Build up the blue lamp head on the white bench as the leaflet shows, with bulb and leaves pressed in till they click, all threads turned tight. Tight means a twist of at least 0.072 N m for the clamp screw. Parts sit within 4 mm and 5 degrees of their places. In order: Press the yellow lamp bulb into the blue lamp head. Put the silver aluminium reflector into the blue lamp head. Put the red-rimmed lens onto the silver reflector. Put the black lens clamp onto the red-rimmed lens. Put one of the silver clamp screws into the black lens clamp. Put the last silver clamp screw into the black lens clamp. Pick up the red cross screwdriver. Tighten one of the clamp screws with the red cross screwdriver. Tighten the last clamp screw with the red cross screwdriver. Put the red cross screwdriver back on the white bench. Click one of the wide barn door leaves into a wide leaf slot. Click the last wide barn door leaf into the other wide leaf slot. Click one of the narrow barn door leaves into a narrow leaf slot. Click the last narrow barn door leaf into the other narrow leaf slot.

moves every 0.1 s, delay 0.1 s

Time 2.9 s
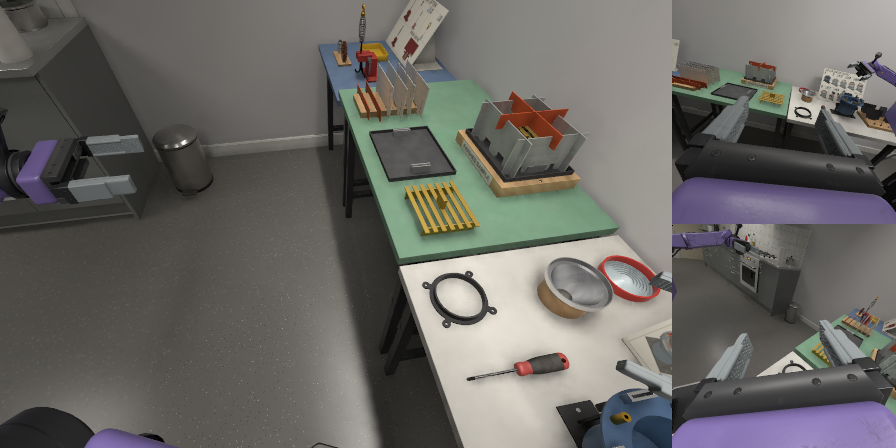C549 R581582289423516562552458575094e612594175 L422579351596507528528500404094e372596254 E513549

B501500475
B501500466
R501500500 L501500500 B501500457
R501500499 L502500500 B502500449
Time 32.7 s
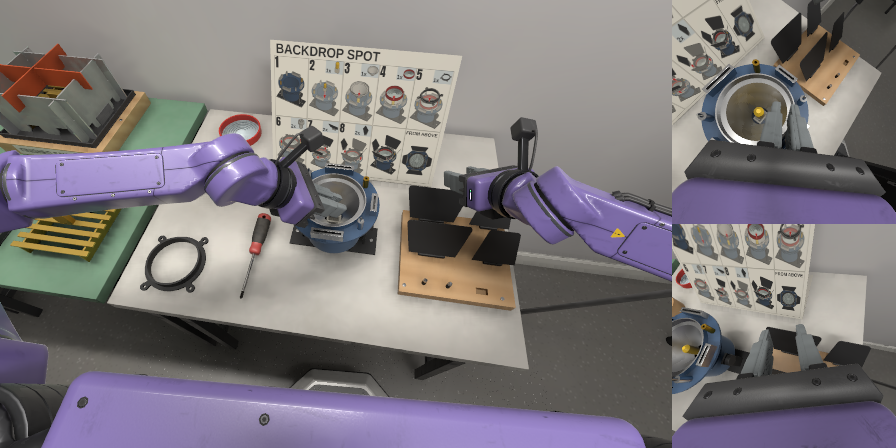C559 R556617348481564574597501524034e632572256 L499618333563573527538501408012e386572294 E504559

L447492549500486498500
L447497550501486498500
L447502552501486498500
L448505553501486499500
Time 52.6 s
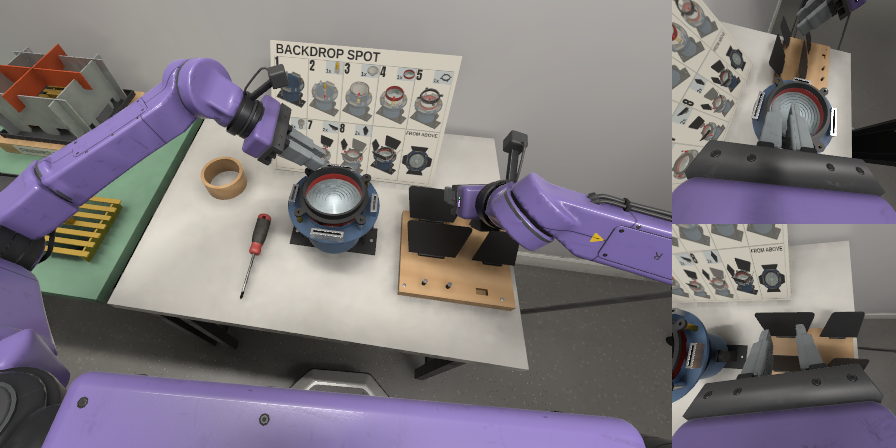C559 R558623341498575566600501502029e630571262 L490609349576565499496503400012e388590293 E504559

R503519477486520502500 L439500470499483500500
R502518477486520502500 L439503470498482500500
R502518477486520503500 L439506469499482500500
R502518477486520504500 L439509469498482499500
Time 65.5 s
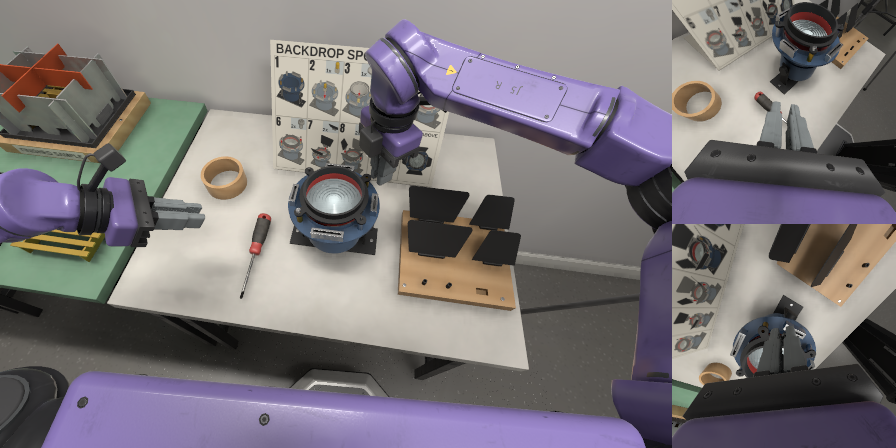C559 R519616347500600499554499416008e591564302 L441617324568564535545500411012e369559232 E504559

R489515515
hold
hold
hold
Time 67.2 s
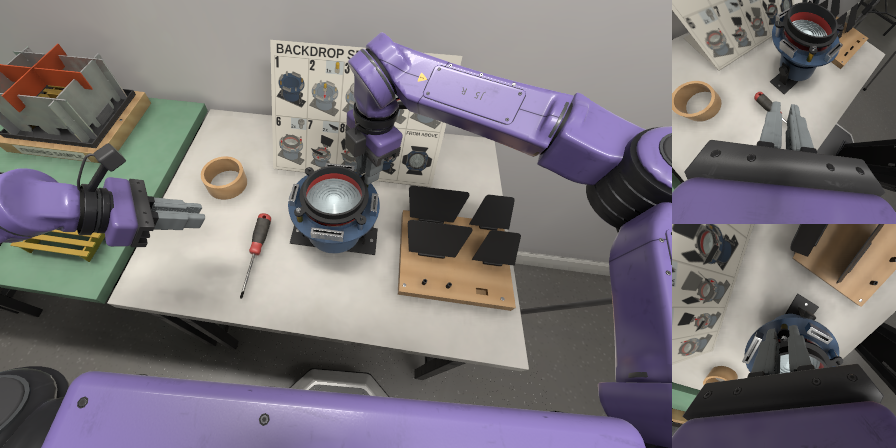C559 R515623353500600500554500416017e584568305 L441617324568564535545500411012e369559232 E504559

hold
hold
R501491499500498500500 L502505504499496502500
R502483499502495499500 L505510509498491503500
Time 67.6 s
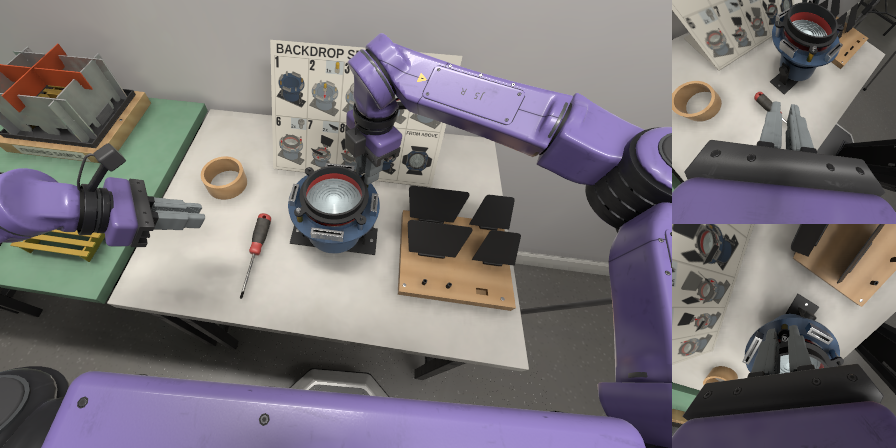C559 R515623353500600500554500416017e584568305 L441617324568564535546500411012e369559232 E504559

R503478498504490497500 L508516516496486505500
R504480496506484496500 L510518521495483507534
R505482494508480495500 L512519525495481507500
R506484493508478496500 L513520527495479507500
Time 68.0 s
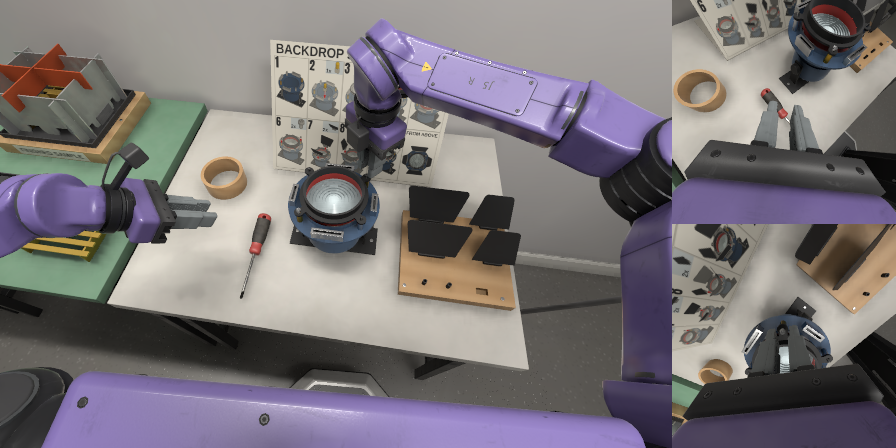C559 R516617352503600505564502423017e585564305 L444622330558570541558499419036e369559238 E504559

R507485491509478496500 L513520527495478507500
R507486490509477497500 L513521526494477507500
R507487489510477497500 L513522523494477507500
R507487488510477498539 L513524518493477506500e508545543
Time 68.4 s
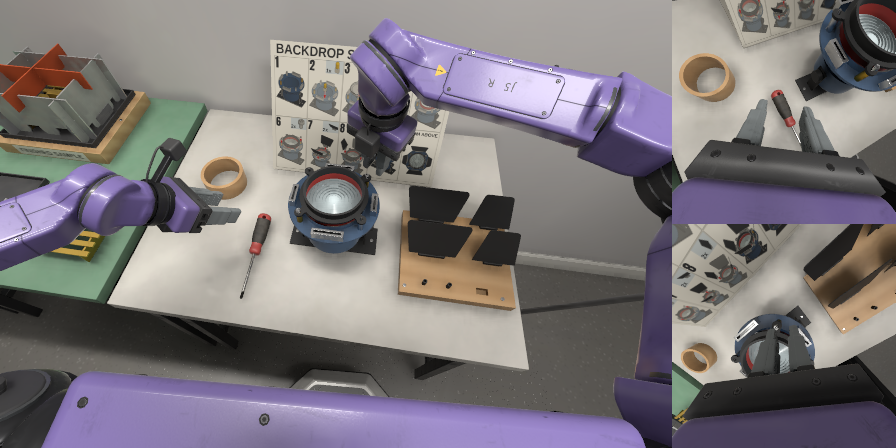C559 R518612349504599516582506443017e589559302 L448629338542577548576499434046e367569251 E504559

R507488488510477498500 L513527510493477506500
R507488487510477499500 L513529502492478506500
R507489486510477500500 L511530493492478505500
R507490486510477501500e527505484 L509530486492478504500
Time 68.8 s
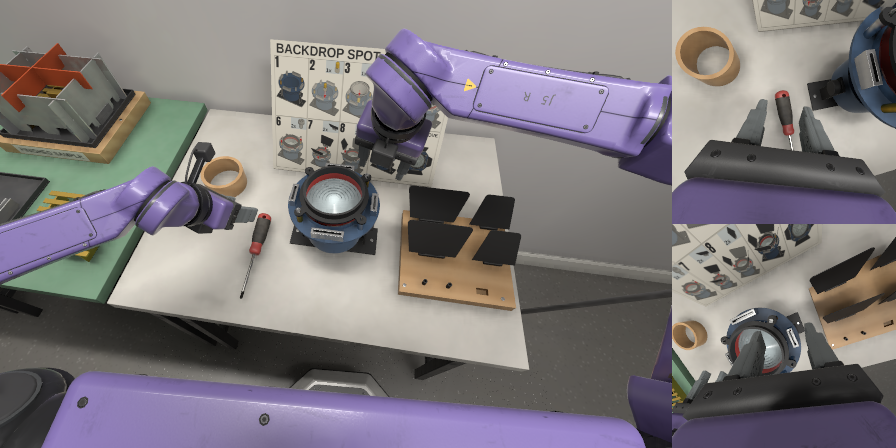C559 R520608345500596529594510467056e597557298 L452638341525583549589499455046e370582264 E504559

R506490486510477501500 L506528481492478504500
R506490486510477502500 L504526480492479503500
R506490485510477502500 L502523483492482503500
R506491485510477503500 L501520488494486502500
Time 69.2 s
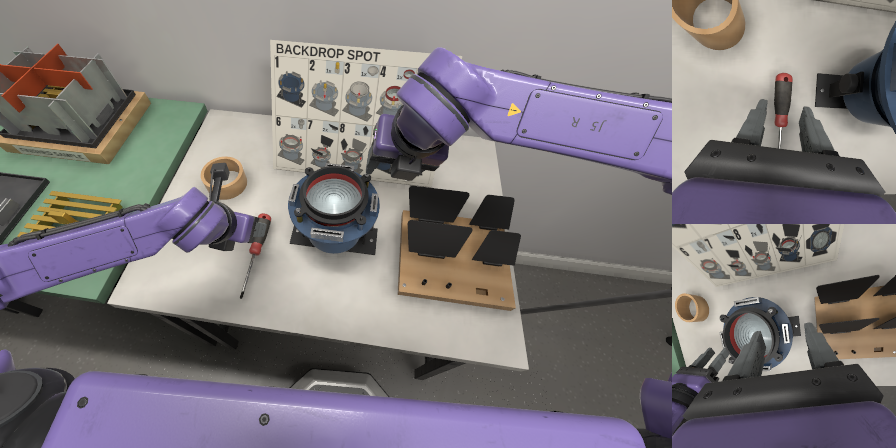C559 R522605341489592538599514494056e606558292 L454647336510588545598500479046e374590271 E504559

R506491484509478504500 L500513493e506512505
R505491484509477505500
R505491484509477505500 L499502499499499500500
R505491483508477506500
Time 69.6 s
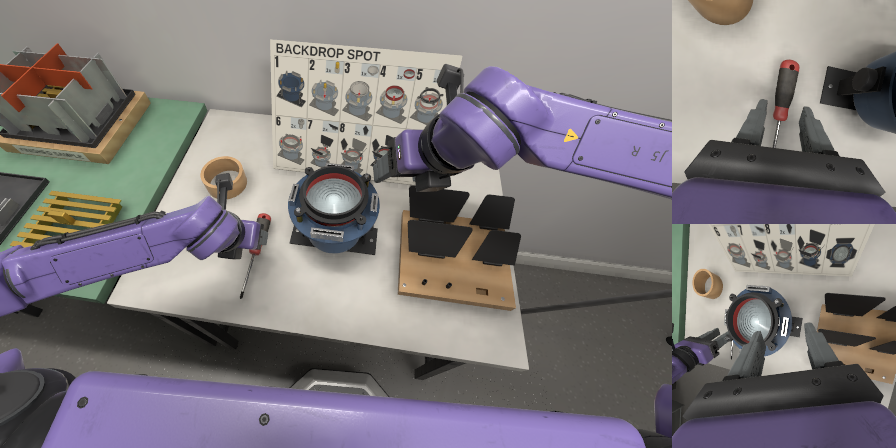C559 R524601335474586543596517522056e615561284 L454651333505590542599500488046e376594273 E504559

R505491483508477506500 L500500500
R505492483508477507500
R505492482507477508500
R505492481507477508500
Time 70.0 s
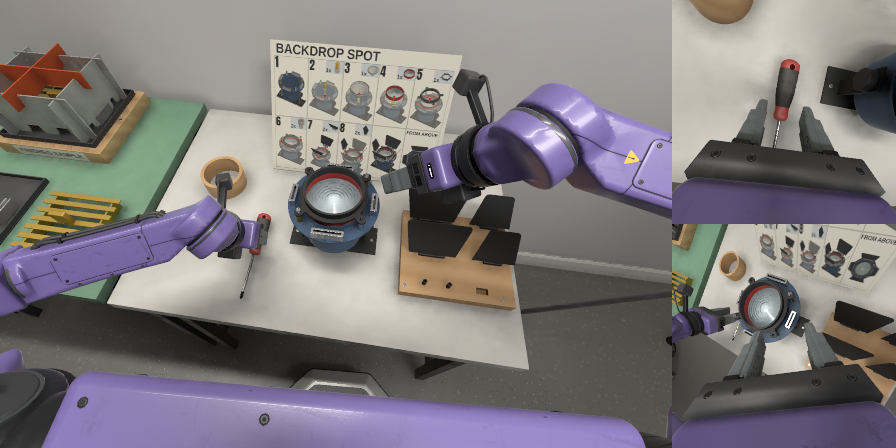C559 R526598330457580542585520548056e624565274 L454651333505591542599500488046e376594273 E504559

R505492481506477508500
R505493481506477509500
R506493480505477509500
R506493480504477510500
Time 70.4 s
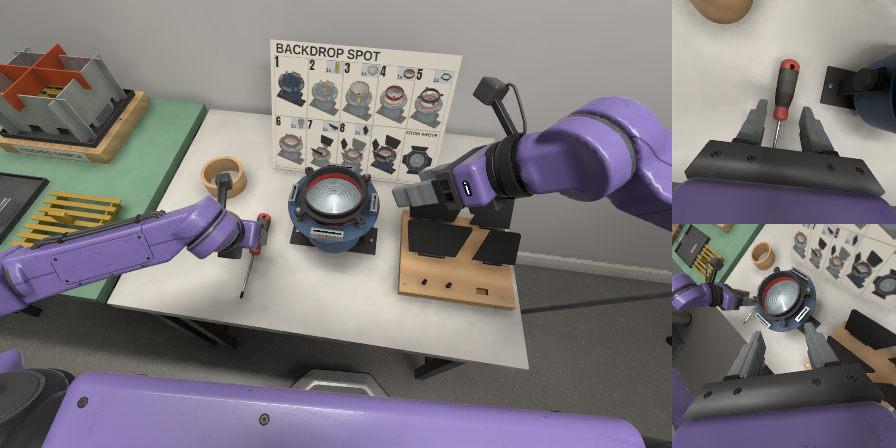C559 R527596324440572534568523570056e630569262 L454651333505591542599500488046e376594274 E504559

R506493479503477510500
R506494479503477510500
R506495479502477510500
R506496479502477510500
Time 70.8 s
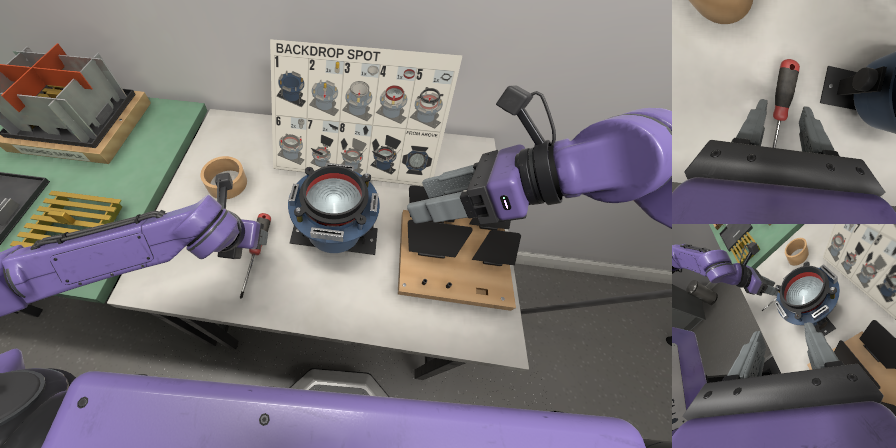C559 R530594317425564519545526585056e633571253 L454651333505591542599500488046e376594274 E504559

R507498479501477511500
R507500479501477511500
R506502482500480509500
R505502486500484507500
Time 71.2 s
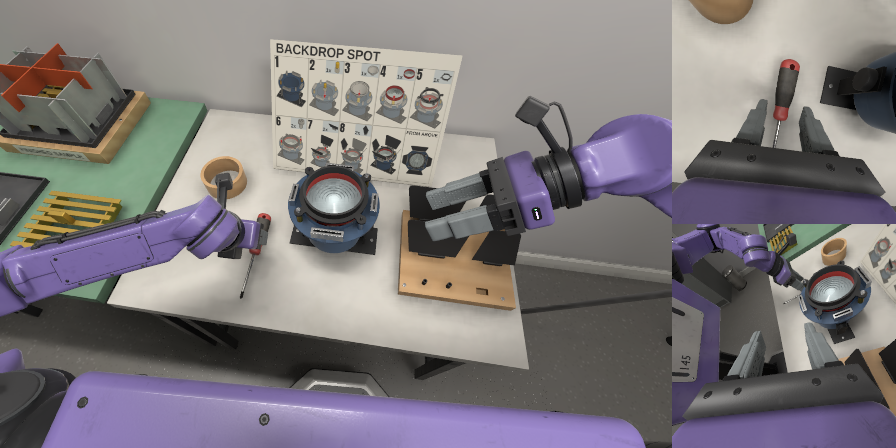C559 R532593310416554500518529594056e634573248 L454651333505591542599500488046e376594274 E504559

R503501491500490504500
hold
R500500498
hold
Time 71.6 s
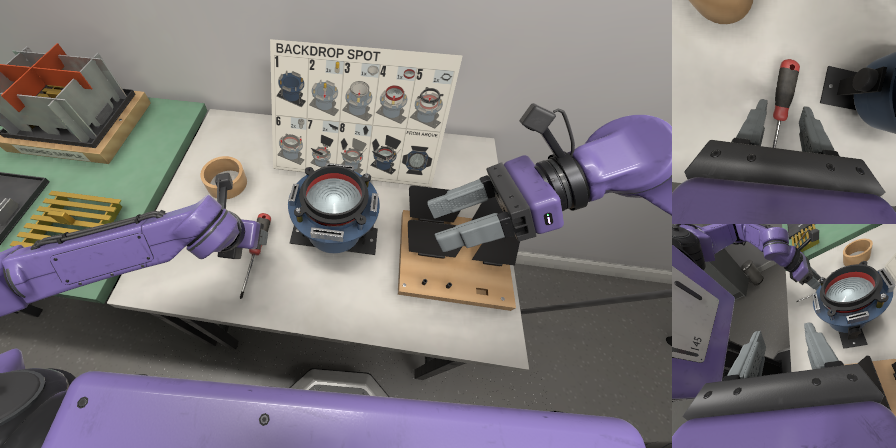C559 R533594307414550490506529595056e634573248 L454651333505591542599500488046e376594273 E504559

hold
L500510500500501500500
L500519501500503500500
L500527502
L500527504
